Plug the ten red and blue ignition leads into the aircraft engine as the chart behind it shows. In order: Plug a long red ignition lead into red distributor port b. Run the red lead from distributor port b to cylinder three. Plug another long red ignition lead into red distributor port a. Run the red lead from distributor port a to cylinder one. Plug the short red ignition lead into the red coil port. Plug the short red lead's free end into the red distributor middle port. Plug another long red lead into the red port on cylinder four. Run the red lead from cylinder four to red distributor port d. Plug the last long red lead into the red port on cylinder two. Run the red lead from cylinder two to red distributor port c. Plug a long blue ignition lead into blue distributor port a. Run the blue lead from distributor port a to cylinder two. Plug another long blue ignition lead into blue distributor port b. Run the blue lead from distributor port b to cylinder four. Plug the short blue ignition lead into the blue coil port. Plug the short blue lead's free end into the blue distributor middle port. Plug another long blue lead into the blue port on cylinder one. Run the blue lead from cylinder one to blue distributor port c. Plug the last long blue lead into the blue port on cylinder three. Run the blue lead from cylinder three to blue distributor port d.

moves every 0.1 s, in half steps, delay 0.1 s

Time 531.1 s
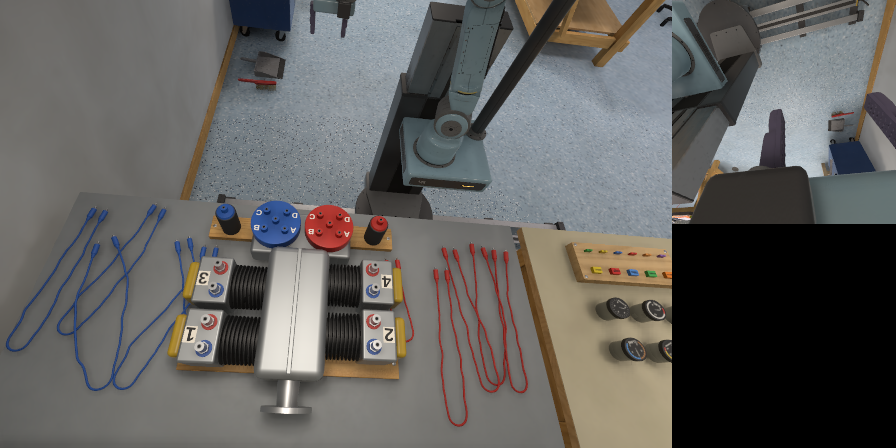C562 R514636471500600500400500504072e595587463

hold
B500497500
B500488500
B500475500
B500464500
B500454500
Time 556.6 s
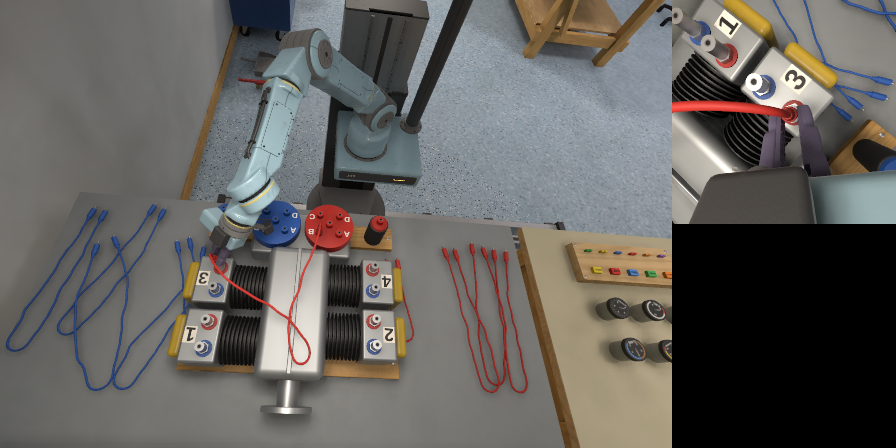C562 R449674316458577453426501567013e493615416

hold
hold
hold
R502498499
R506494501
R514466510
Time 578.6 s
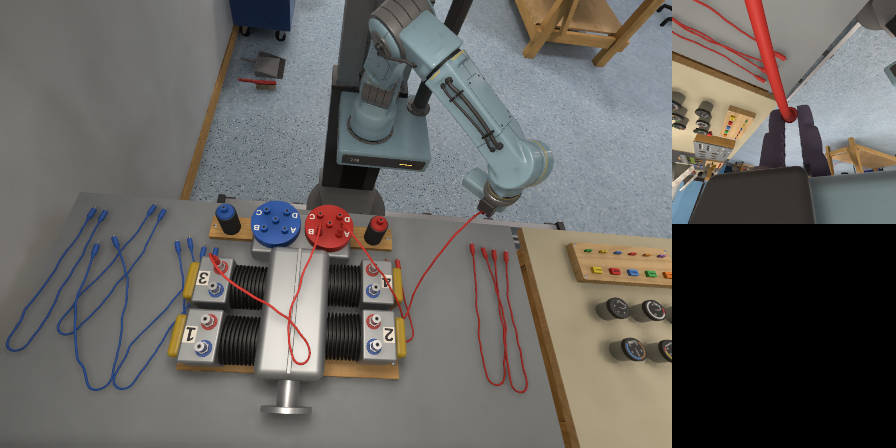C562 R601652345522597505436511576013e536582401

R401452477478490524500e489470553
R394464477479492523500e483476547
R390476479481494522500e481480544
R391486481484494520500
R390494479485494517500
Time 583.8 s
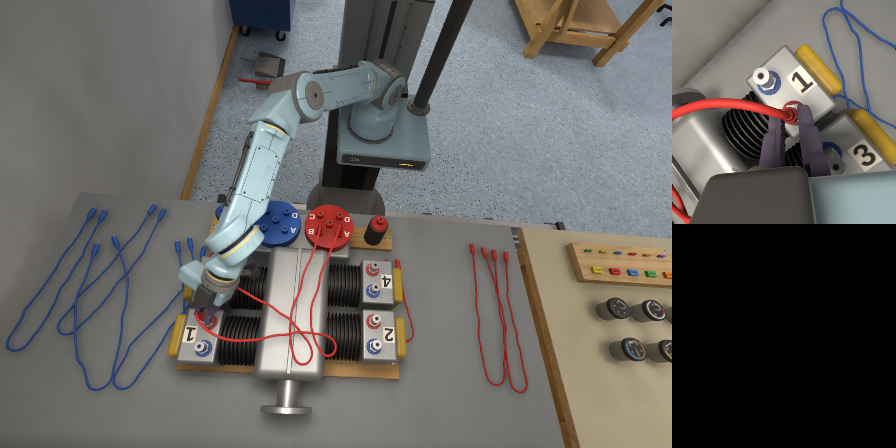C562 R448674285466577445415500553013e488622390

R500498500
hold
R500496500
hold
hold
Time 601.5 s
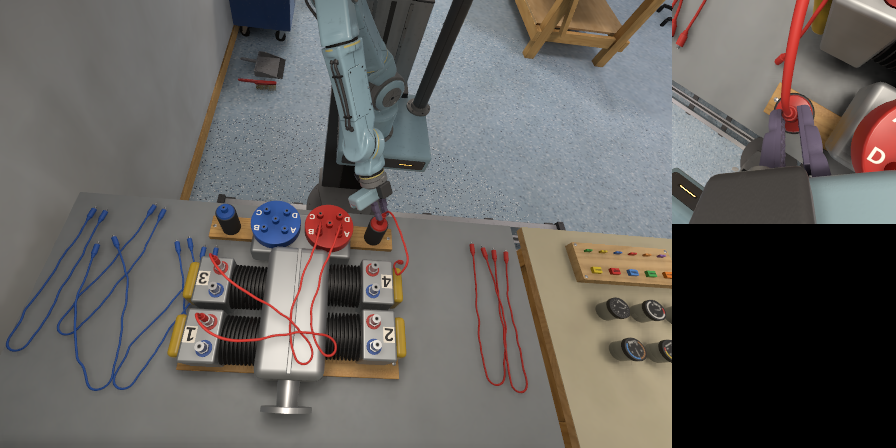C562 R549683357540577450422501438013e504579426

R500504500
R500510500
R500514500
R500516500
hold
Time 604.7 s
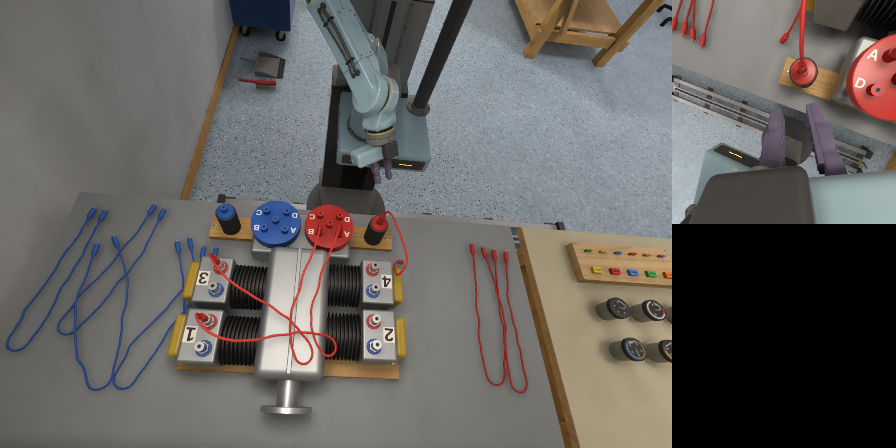C562 R547660372529585456411508456021e489582454

R510464544523528502500
R509472539523528502500
R512482533523530502500
R512492526524530501500
R510502519524530501500
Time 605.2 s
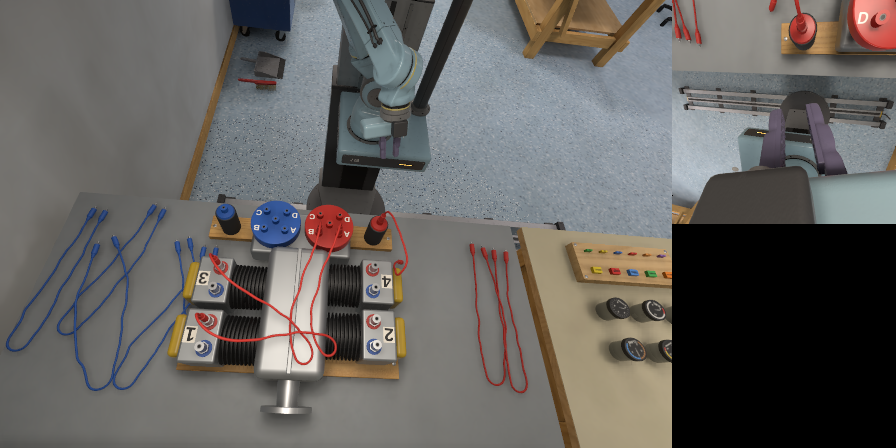C562 R549652383516593468402512484021e498576463

R509512513523528502500
R507524507521528503500
R507534500523528502500
R508542494523528502500
R508546490521526503500
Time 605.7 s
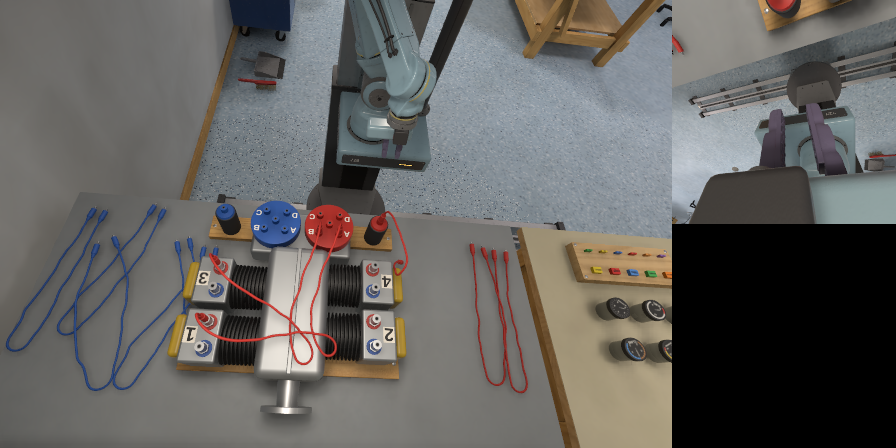C562 R551658385508599485401510514021e512569457

R508542490518524502500
R505536489514520503500e525498447
R503534491513518501500e496510443
R505538489516522502500e473520434
R506544487518526502500e470528422
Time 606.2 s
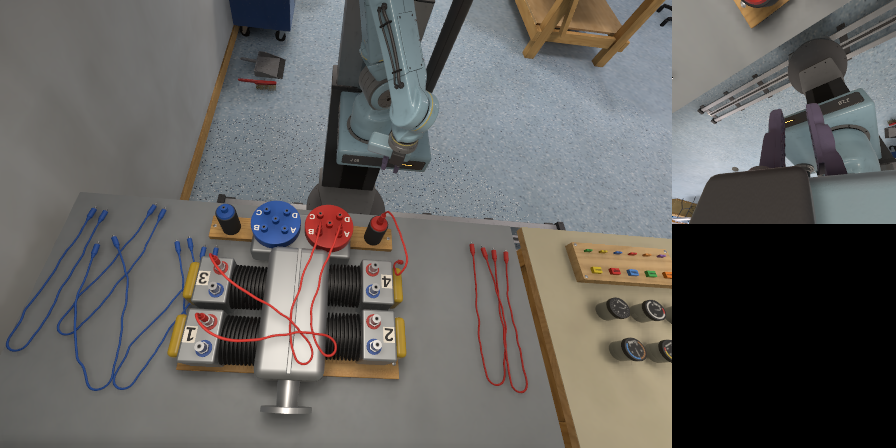C562 R553669382505600500406505535021e521568442

R505536489516520502500
hold
R501502502
hold
hold
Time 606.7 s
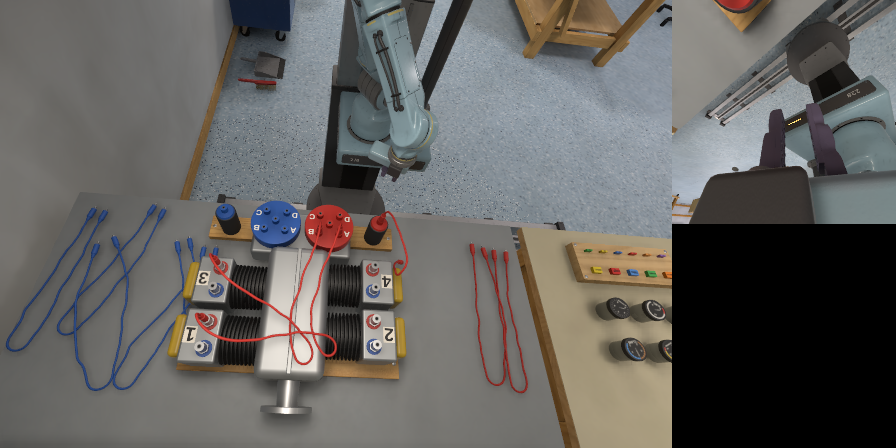C562 R554674381504600508411500546021e517572430

R513510494499508503500e503506483
R533528485498520508500e518510455
R545544470498526511500e525520429
R547552455495526511500e518536407
R542558436495526511500e521548397
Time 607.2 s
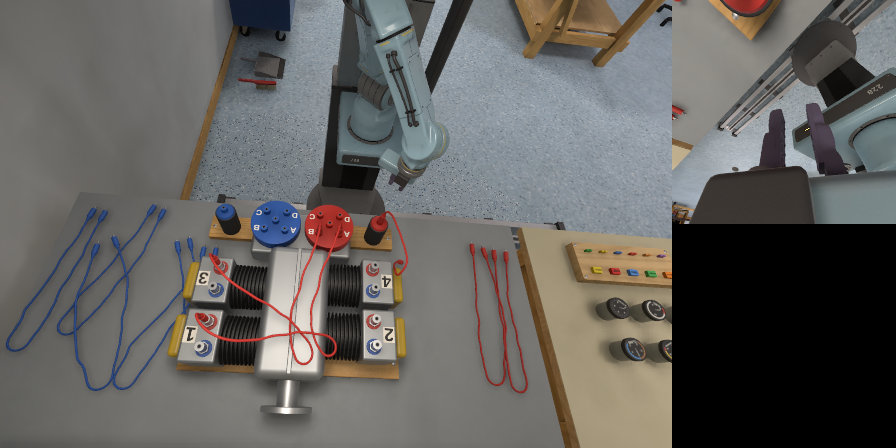C562 R561681376499600506419496558021e520575421

R535558422497524509500e528552400
R530554415497520507500e532556407
R526554409497518507500e531560413
R522552406497516507500e531562420
R520550407497514507500e532564429
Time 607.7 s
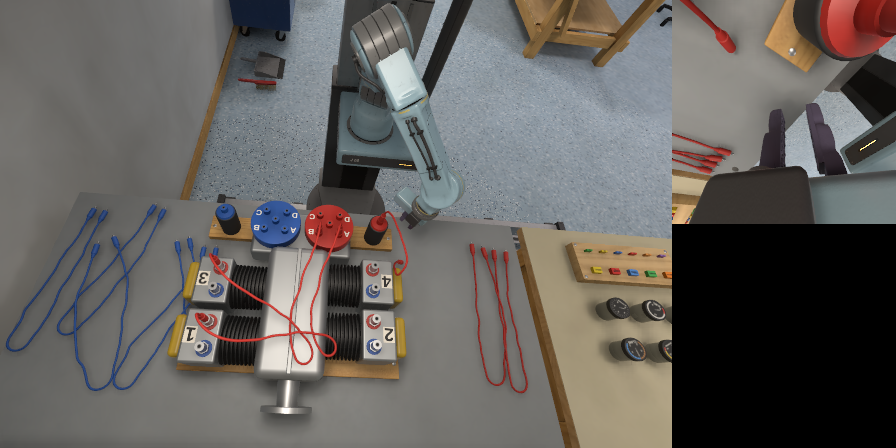C562 R570697354492600505432491573021e528589395

R517550410497514507500e531564434
R504552430498510504500
R494546454497506502500
R492528477
hold
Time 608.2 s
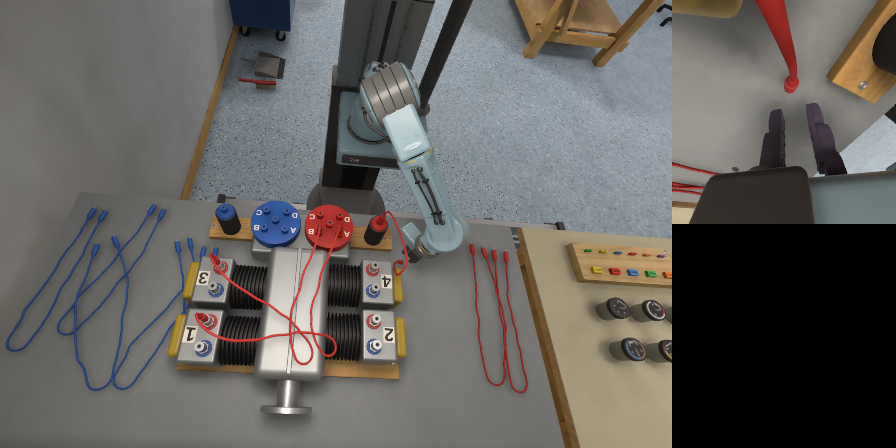C562 R572710336489599504440490579021e534605379

hold
hold
R499500498
hold
R498504501493502504500
R497508502480506513500
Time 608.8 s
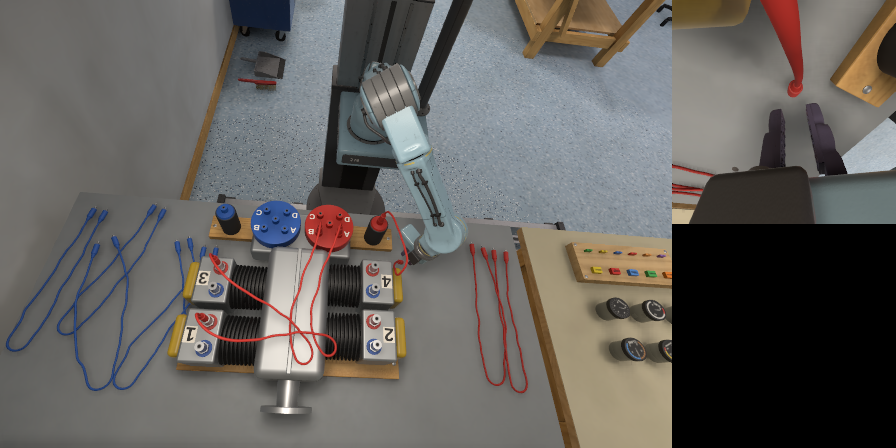C562 R572710336488599503440491580021e534606378

R495510503472508519500
R492512503470508520500
R487518499475506517500
R484522494483504511500
R486518493
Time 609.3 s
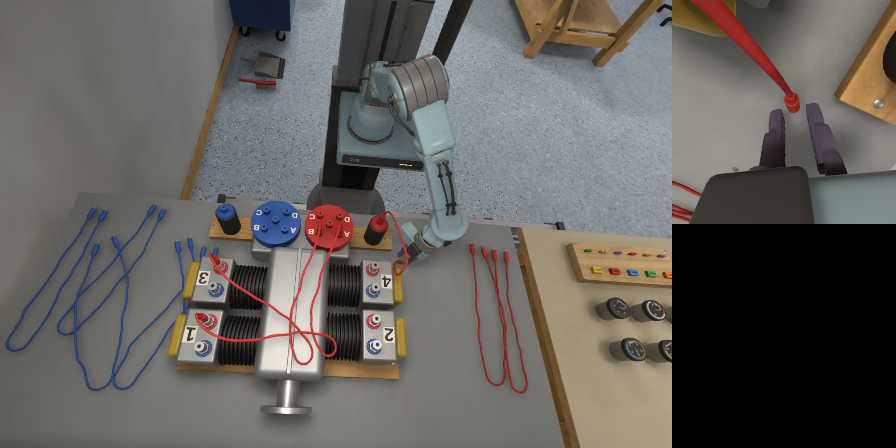C562 R569715336473594481446501584021e547601380

hold
R499502498
hold
hold
R500500500498500501500
R500500500498500501479
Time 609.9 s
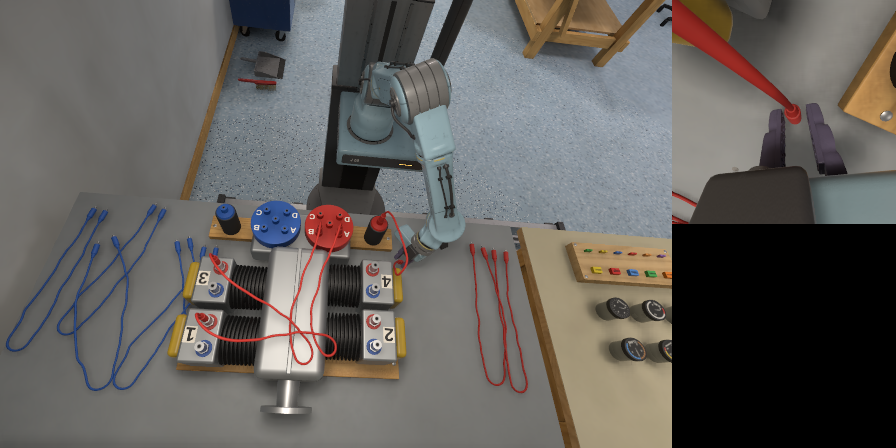C562 R568716335472594480446502584021e548602379

hold
hold
hold
R500492500
R500460500e486478519
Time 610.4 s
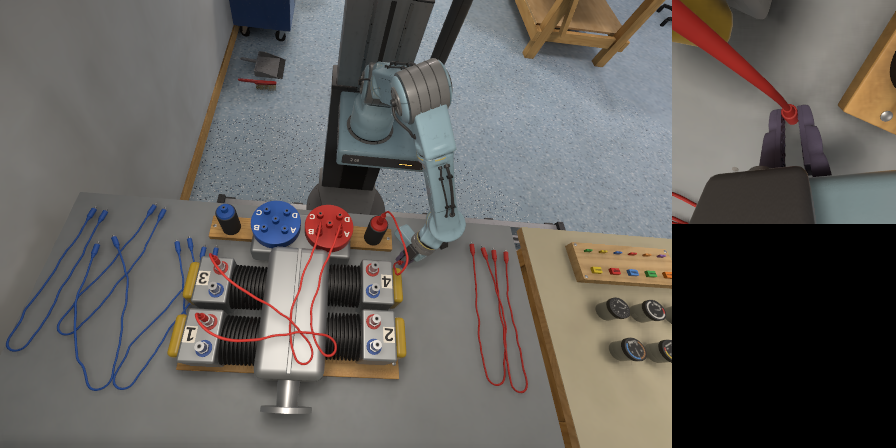C562 R568716335471594479446502584013e549602380

R498426501e481458537
R497406499498494501500e483444550
R497406499497486502500
R493404500493478504500
R488396500491472504500
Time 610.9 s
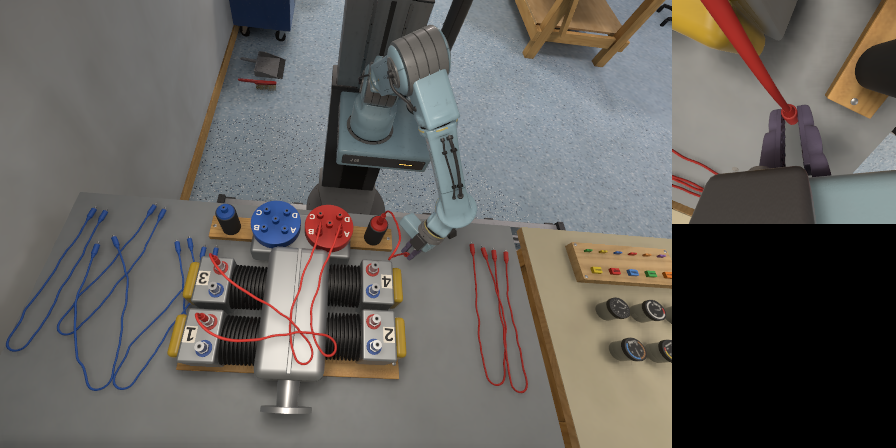C562 R568698335472593477442503581013e545591390

R490396499489470505500
R487396499489468505500
R485404503489468505500e480452578
R476414504489468505500
R470430505489468505500
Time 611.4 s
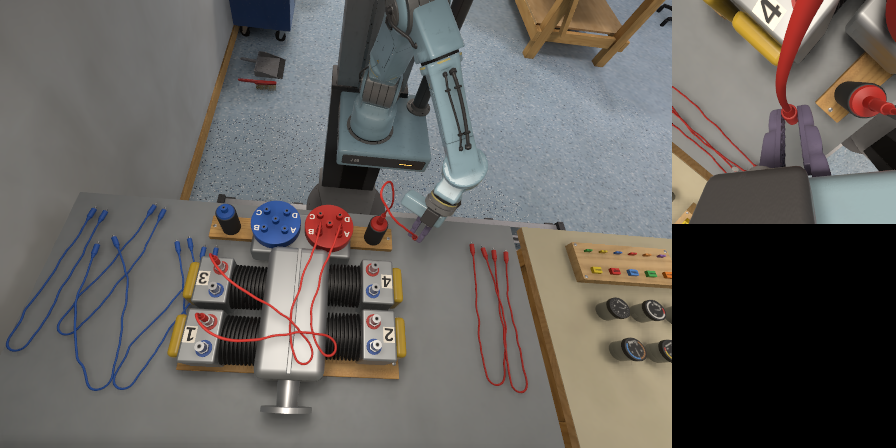C562 R564670335477589460421507561013e541576411

R464442507487466506500
R456460510486466504500
R448472512488466503500
R442484517489468505500
R438494519489468505500
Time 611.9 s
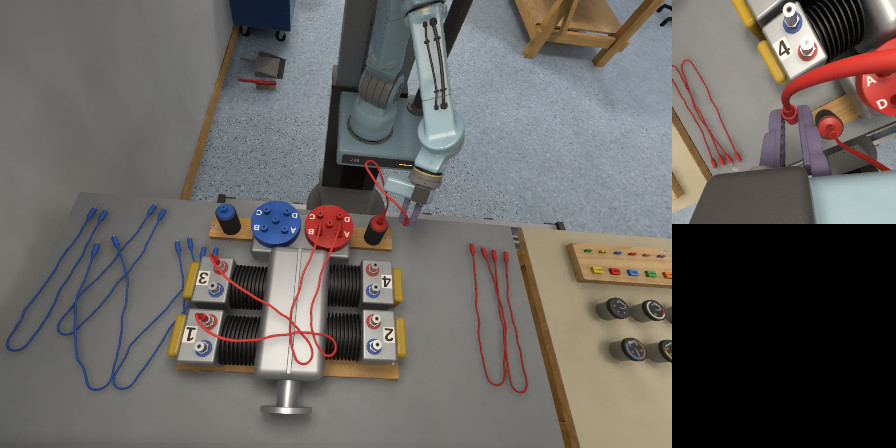C562 R553656337489582445406509532013e537568429

R434506520489468505500
R429514520489468505500
R434518520491470504500
R437520517491474504500
R437522517491474504500
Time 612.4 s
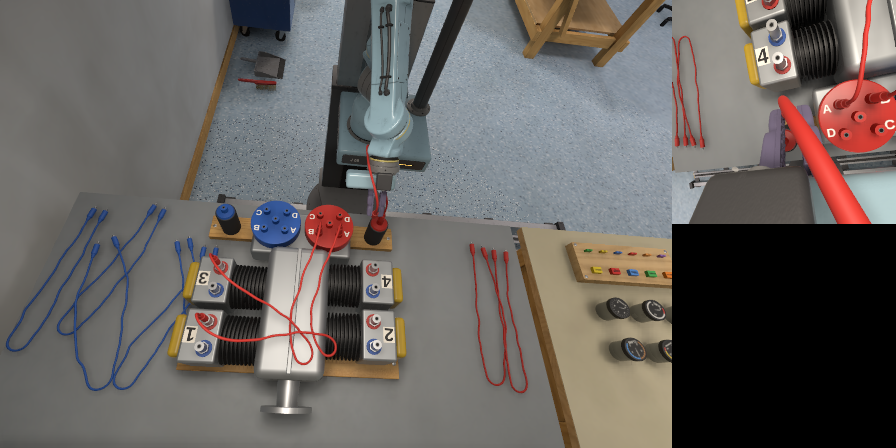C562 R536658342503576435400506503013e529567438

R438522519491472504500
R432524521489472502500
R435532521489472502500
R443542519491476504500
R463552513495484503500e447534492
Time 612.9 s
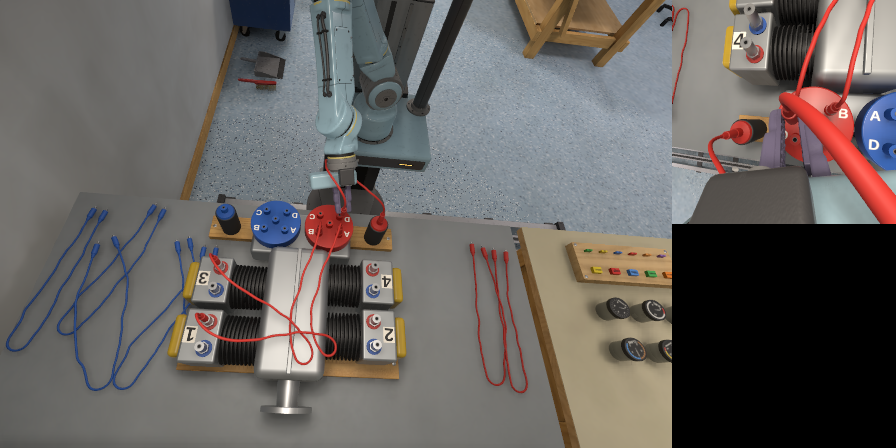C562 R519664347518570431403502476013e501576444

R486552504e497510466
R497530499e516496470
R500510500500500500500e511496488
Re503498498
hold
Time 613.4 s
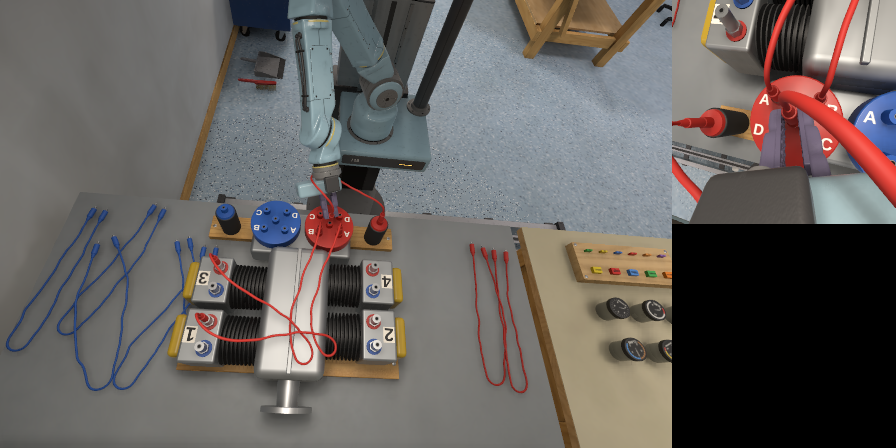C562 R514674349522568431405500469013e496579440

hold
R502502503493500497500
R503504505482500495500
R502506503481500496500
R499514503486500497500
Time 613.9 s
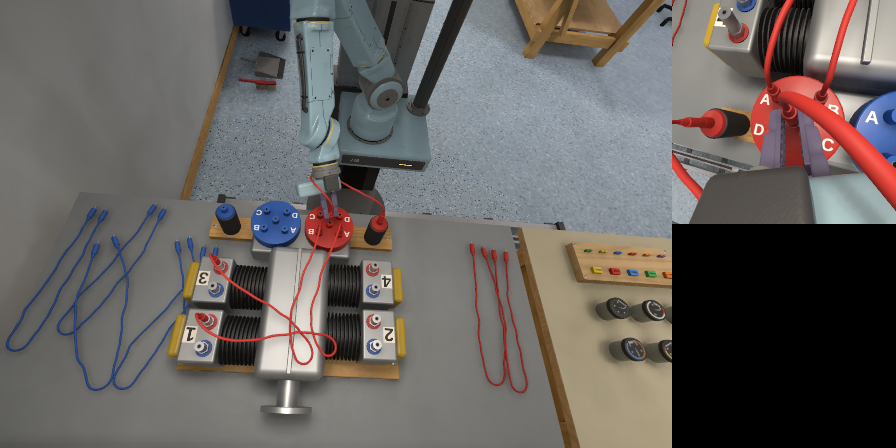C562 R514674349524564427405500469013e499578438

R498518501
R500516500
R500512500
R500510500
R501510502
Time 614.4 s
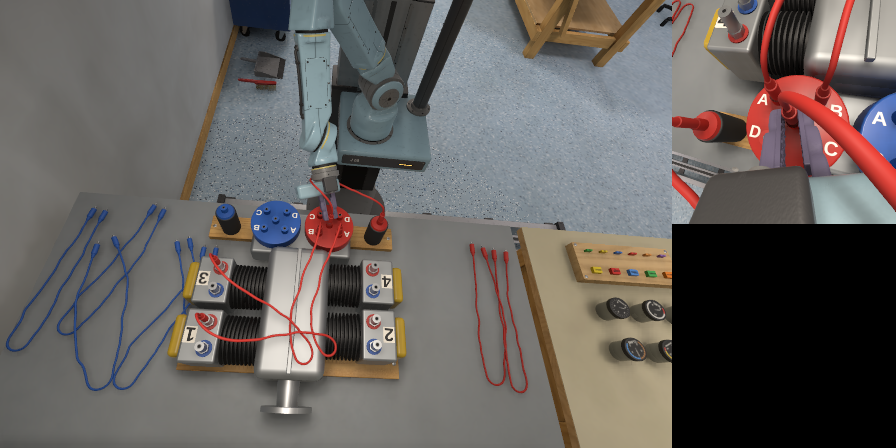C562 R514678349525559423405499469013e497580435

hold
R501506502502500499500
hold
hold
R501508502
R501512502
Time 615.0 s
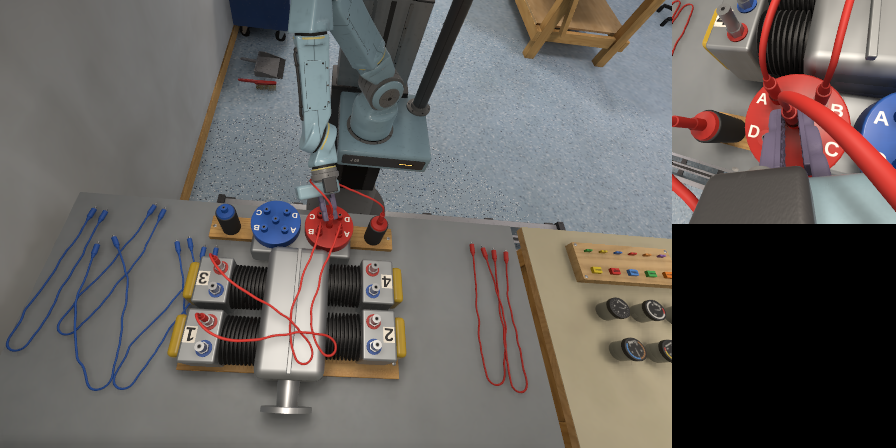C562 R514678349524558422405499469013e497581434

R501516502
R500518500
R500518500
hold
R500508500
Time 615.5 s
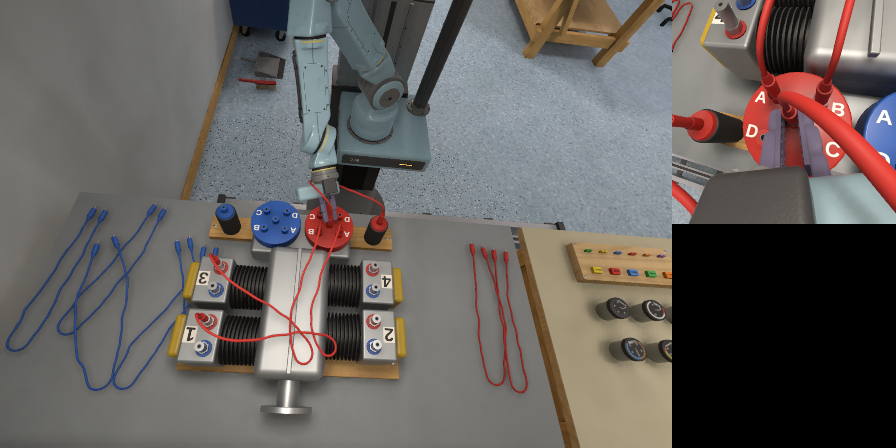C562 R514680350525557422405499469013e496581433

R500500500
R501498502
hold
hold
R501498502500500500510
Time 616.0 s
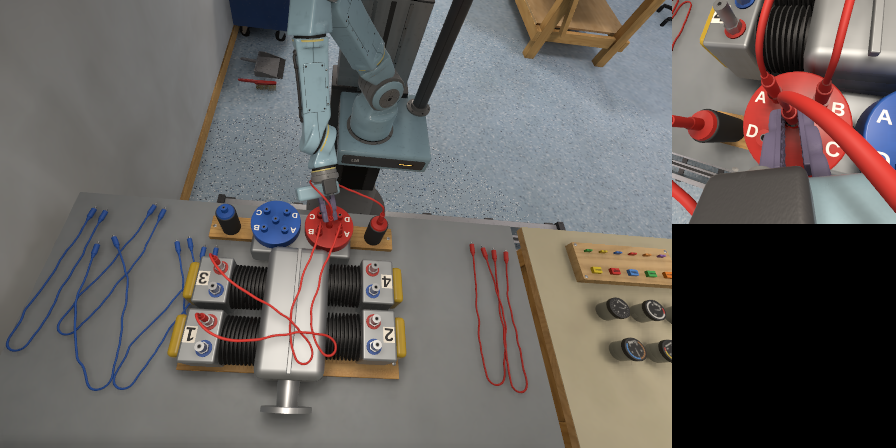C562 R514680349525559423405500470013e497581433

R501498502500500500508
hold
hold
hold
R501500502
R503496508
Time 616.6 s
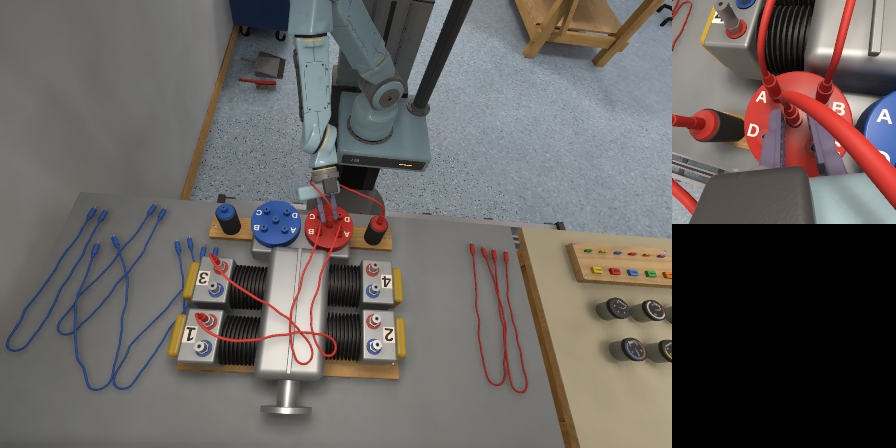C562 R514680350524559423405500470021e497581433

R500484522502500499500
R502474532504498495500
R517472525508494487500
R534478511514490481500
R538482504516490480500e463518531
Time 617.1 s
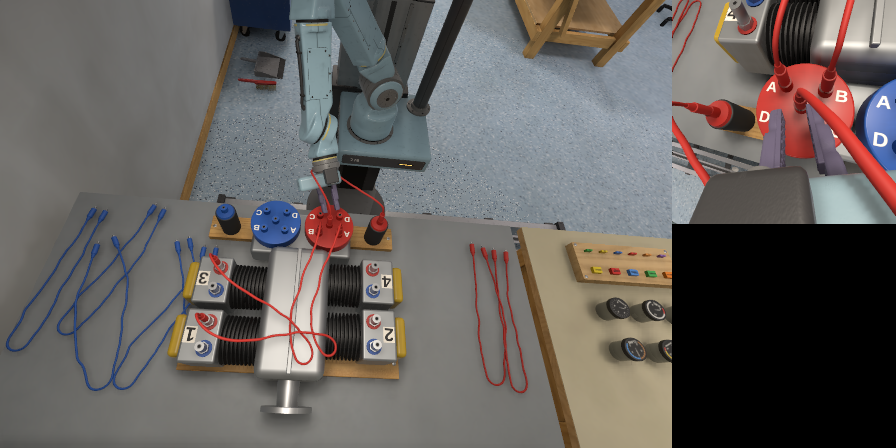C562 R516675355529560425405505468021e497578441

R534484501514492481500e480510513
R533486500512494482500e506496494
R538486499515492478500e533482481
R546484501518490476500e546478472
R554480503521488474500
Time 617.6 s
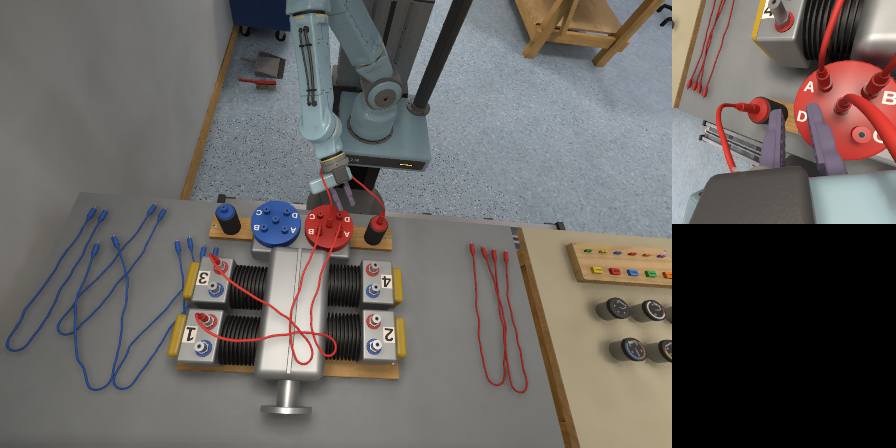C562 R526671355545563436411526463021e496579443

R557476503522488471500
R559472506522488471500
R559466509518490476500
R556460516512494485500
R552456521506496491500
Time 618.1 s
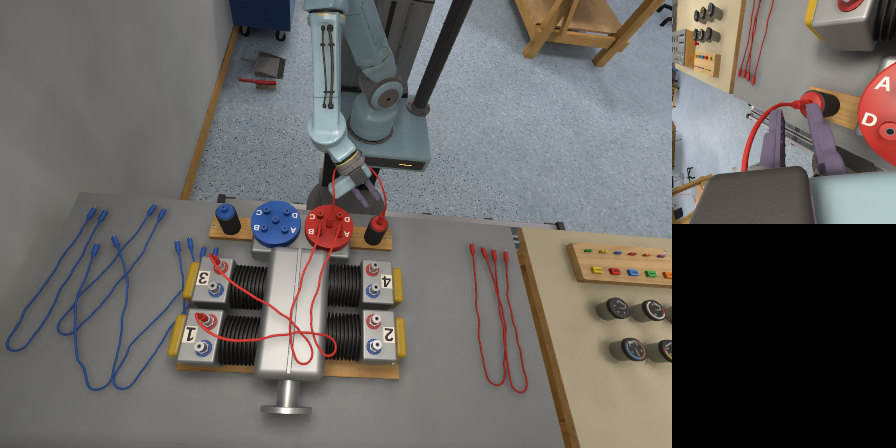C562 R541663357566560454425553462021e505575438

R550452525
R547450524e571468539
R540458521e568474534
R522478512e537486516
hold
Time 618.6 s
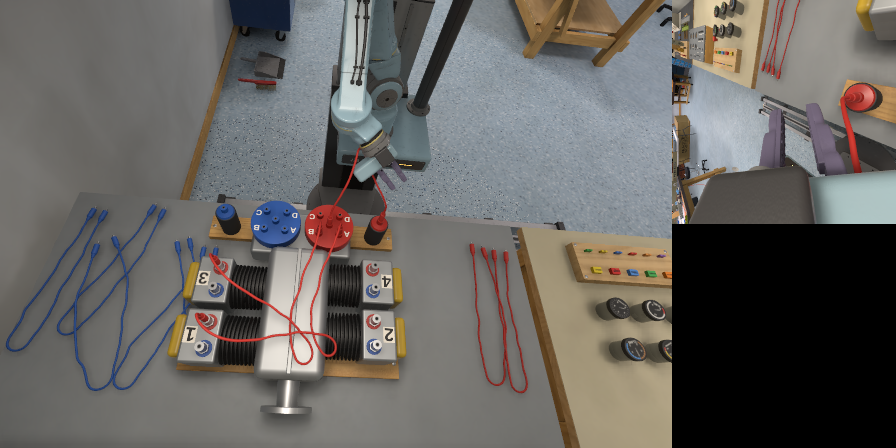C562 R554651363568559457427557462021e523567446

hold
hold
R531486499
R557474496500502500500
R574478485503512501500
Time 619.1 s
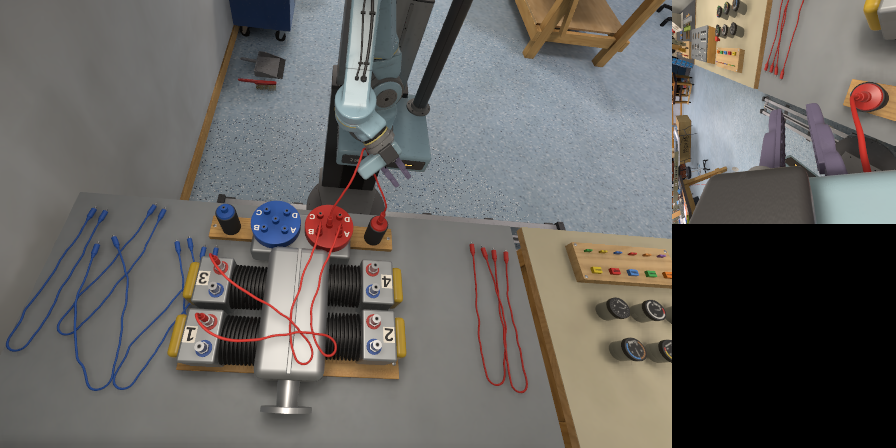C562 R556649363569558457427557462021e526566447

R571490473504522499500
R556508465505530497500
R544520461505534497500
R532524462506534498500
R527522465506532498500
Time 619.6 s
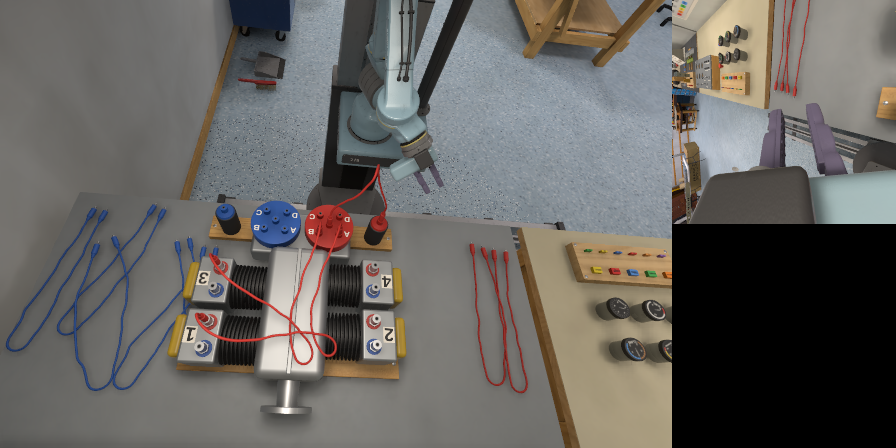C562 R574648356559560446422559480021e534564445

R525520472506528498500
R521518477504522499500
R516514480503518501500
R517514482503518501500
R517514482504518499500
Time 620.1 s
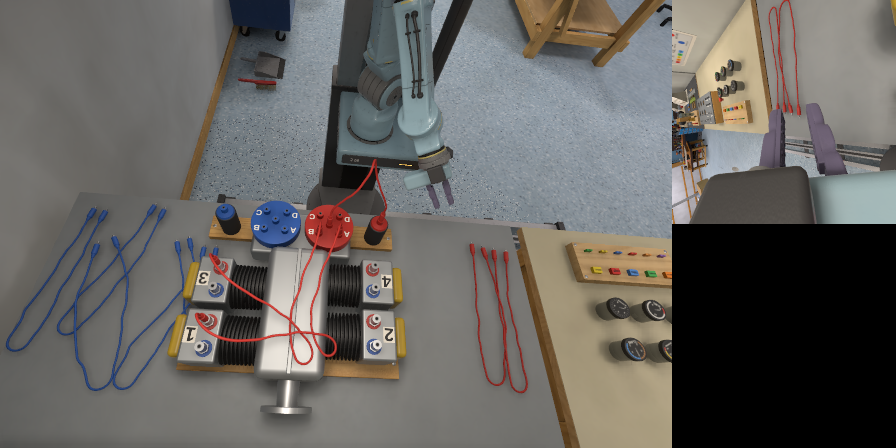C562 R580654349546562437420560502021e535566437

R517512482504516499500
R515512483504516499500
R515512483504516499500
R515514483504516499500
R518516483506516501500
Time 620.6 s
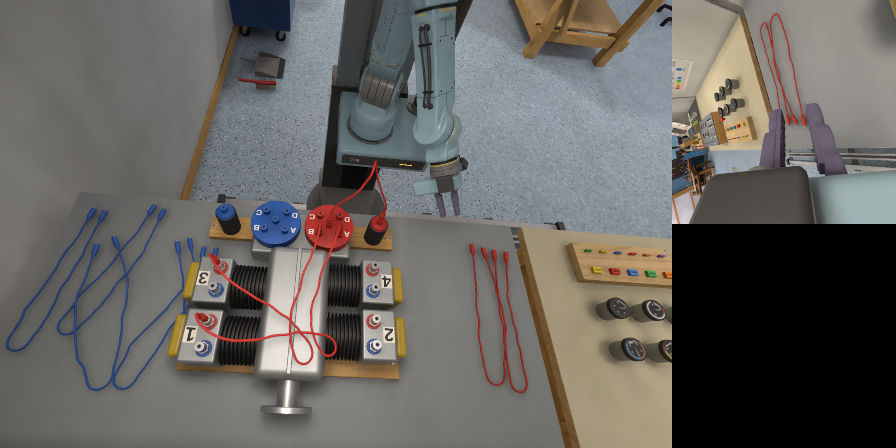C562 R585657344536565433422560516021e544566432

R522520483508516502500
R525520483510514501500
R523520485510514501500
R531528485517512501500
R542538484526510502500
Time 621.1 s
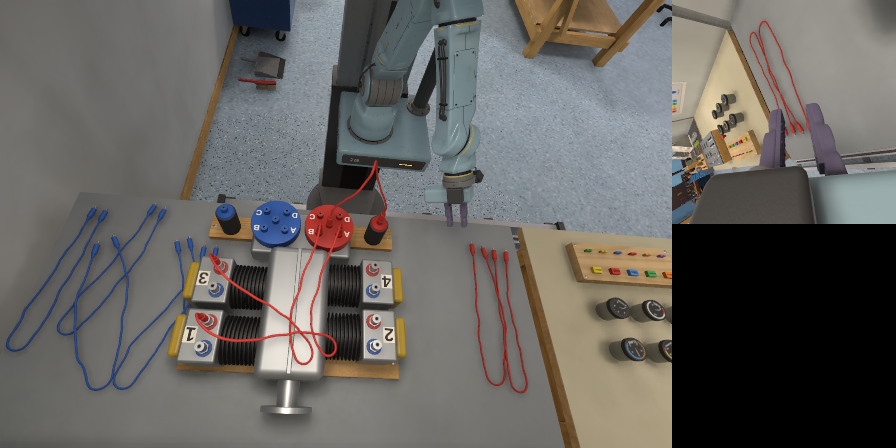C562 R590663340526570434425558532021e556568427

R545546485529506505500
R548546492532498505500
R544544497534492504500e530528454
R537540502535488503500
R536536507535484503500
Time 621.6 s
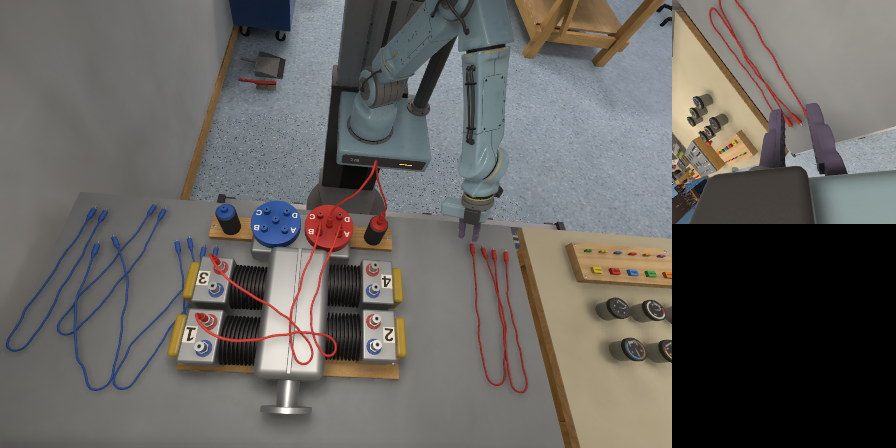C562 R602674337522587455424544547021e568574416

R532534508533484502500
R531534511532482501500
R528532510530480502500
R528530510530480502500
R528530510532482501500
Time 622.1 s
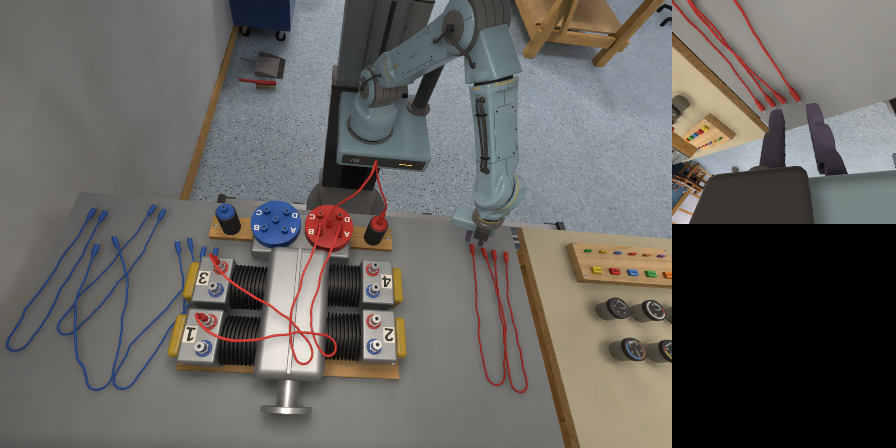C562 R611683340524596487415527545021e571583403

R527530511532480501500
R528530513532480501500
R528528513530482502500
R528530510533480502500
R527530511533480502500
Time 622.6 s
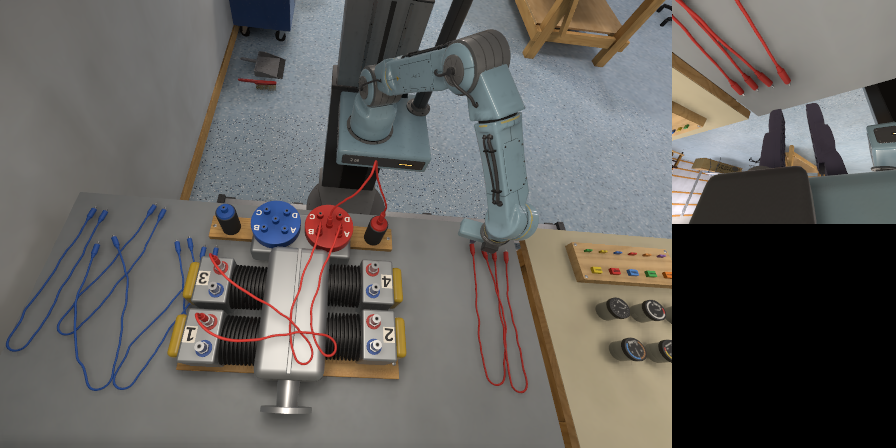C562 R618691343522596520407514535021e574595390

R527528511532480501500
R528526513530482502500
R527528511530482502500
R527534511532480501500
R525542510532480501500
